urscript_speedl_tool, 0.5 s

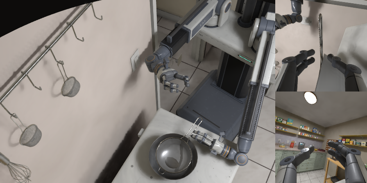R 91 1122 719, 48 -38 -79, -88 -24 -41, 35, tips 0 -27 145, 12 25 146, -12 25 146. L 168 1497 658, -87 -16 46, -7 98 21, 32, tips 0 25 145, 12 -24 147, -12 -24 146. Camera 1603, -7 85 53, 100 8 0

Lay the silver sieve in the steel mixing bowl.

speedl(in_tool([0.000, 0.000, 0.000, 0.00, 0.00, 0.00]), a=5) # right
rq_move(183) # right
set_thumb([0.000, 0.000, 0.000]) # right
set_index([0.000, 0.000, 0.000]) # right
set_middle([0.000, 0.000, 0.000]) # right
speedl(in_tool([0.078, -0.110, -0.101, 0.00, 0.00, 0.00]), a=5) # left
rq_move(163) # left
set_thumb([0.000, 0.000, 0.000]) # left
set_index([0.000, 0.000, 0.000]) # left
set_middle([0.000, 0.000, 0.000]) # left
